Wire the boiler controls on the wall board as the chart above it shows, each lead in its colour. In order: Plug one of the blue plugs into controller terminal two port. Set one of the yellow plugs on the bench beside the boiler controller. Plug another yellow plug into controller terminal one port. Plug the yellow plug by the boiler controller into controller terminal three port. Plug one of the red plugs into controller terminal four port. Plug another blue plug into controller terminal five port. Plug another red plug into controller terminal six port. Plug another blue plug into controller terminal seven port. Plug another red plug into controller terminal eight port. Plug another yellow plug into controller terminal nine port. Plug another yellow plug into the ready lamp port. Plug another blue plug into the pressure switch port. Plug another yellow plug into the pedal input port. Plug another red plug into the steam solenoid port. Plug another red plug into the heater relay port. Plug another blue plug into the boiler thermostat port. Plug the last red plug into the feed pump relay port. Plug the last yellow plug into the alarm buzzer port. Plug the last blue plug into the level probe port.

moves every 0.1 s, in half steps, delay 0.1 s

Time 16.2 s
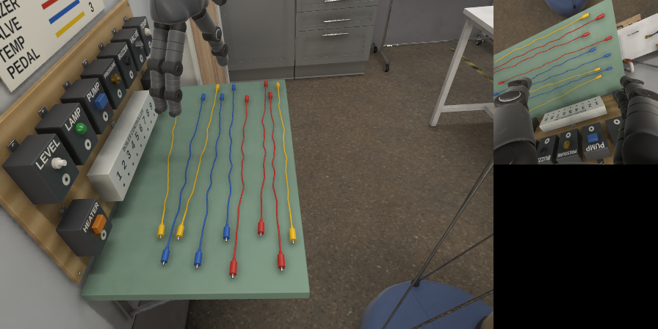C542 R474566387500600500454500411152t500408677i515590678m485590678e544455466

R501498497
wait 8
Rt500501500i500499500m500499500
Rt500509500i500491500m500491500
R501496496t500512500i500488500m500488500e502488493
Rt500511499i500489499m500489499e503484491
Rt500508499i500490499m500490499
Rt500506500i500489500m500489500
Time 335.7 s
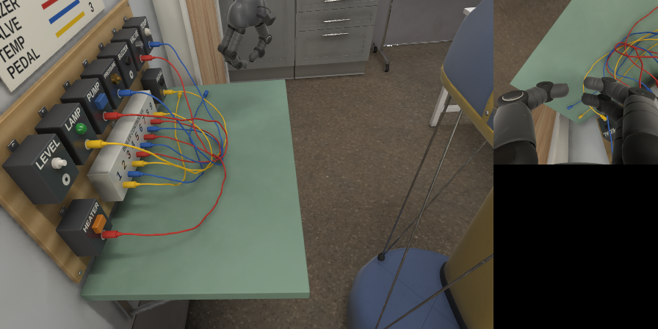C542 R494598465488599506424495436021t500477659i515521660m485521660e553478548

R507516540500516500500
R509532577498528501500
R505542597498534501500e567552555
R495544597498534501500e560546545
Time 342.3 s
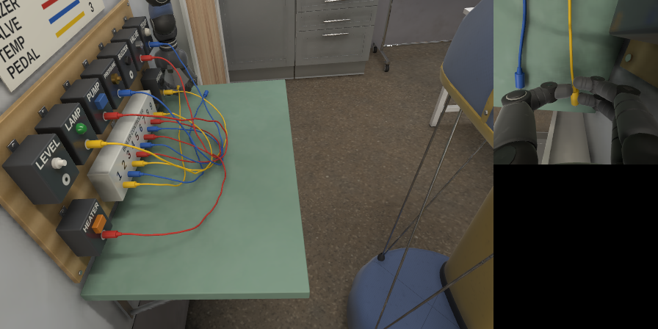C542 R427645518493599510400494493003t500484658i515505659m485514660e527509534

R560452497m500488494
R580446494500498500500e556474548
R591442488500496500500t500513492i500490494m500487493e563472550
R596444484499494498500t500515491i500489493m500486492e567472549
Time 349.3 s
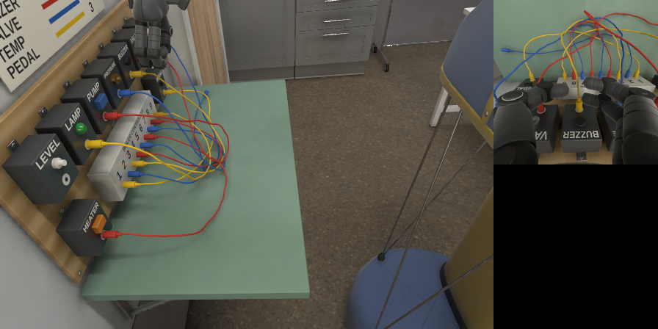C542 R445581443487599500486499401022t500477659i515522660m485521660e527465519

R577514552501536496500
R574520555501538496500
R574520555501538497500
R572520556499538498500
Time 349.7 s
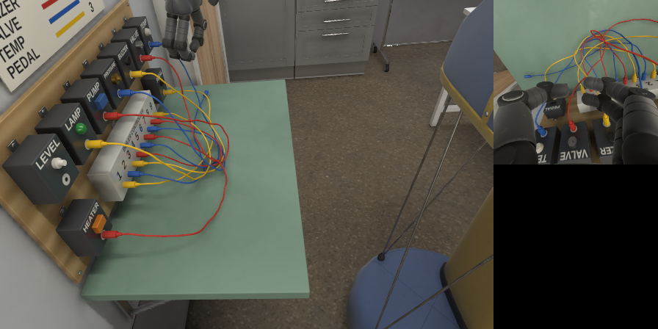C542 R461583454489599503462499407021t500478659i515522660m485521660e537467531

R566522558499540498500e546524550
R560526558499540498500e544522544
R553528556501538497500
R544530555501536497500
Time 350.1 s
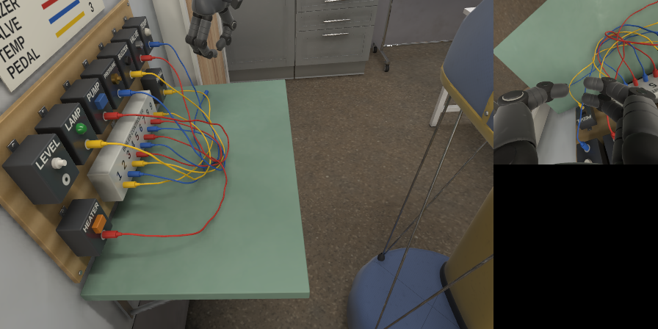C542 R475589467490599506437498422021t500478659i515522660m485521660e547472542

R538534557501538497500
R532536557499538498500
R524536557500538500500e534532531
R517540557502538499500
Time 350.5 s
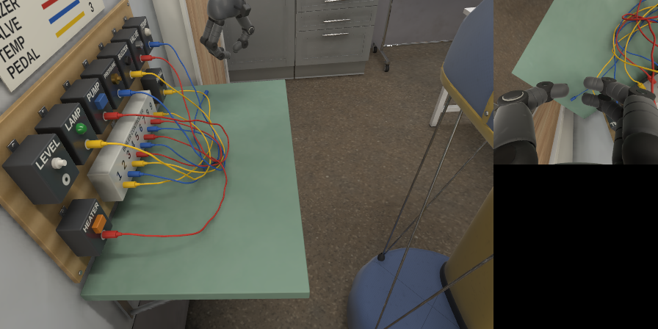C542 R484596479494599508418499442021t500478659i515521660m485521660e556479550

R511542558502538499500
R505546558500538500500
R499548559500538500500
R496554558500538500500e513530514
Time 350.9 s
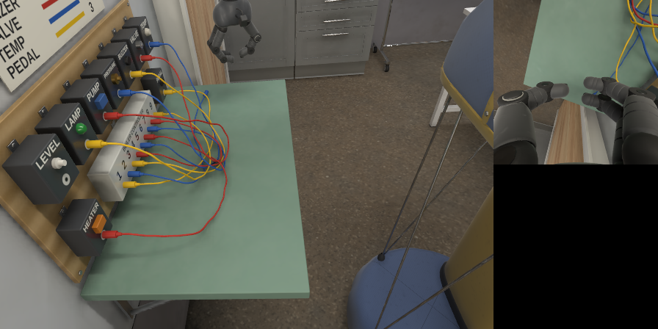C542 R486606492496600509405500468021t500478659i515521660m485521660e561486556

R490560558500538500500t500495500i500504500m500504500
R481566555501536502500
R472576554503534501500m500504500
R458580544503528501500t500499500e466536488
